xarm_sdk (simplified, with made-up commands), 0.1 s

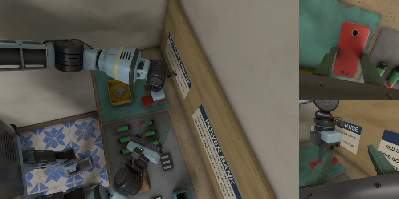R 521 -35 168, 77 64 0, 59 -71 37, 70. L 582 119 53, 0 -1 -100, -9 -100 1, 46. Base. Camera 382 -185 797, 22 37 -90, 92 -39 7
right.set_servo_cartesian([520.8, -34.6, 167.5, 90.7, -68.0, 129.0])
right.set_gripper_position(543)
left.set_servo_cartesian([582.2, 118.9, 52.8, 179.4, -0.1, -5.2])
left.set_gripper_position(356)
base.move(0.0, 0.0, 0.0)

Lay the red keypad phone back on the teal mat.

right.set_servo_cartesian([520.7, -34.6, 167.5, 90.6, -68.0, 129.1])
left.set_servo_cartesian([584.1, 120.6, 30.2, 180.1, -0.1, -6.1])
left.set_gripper_position(280)
base.move(0.0, -0.1, 0.0)
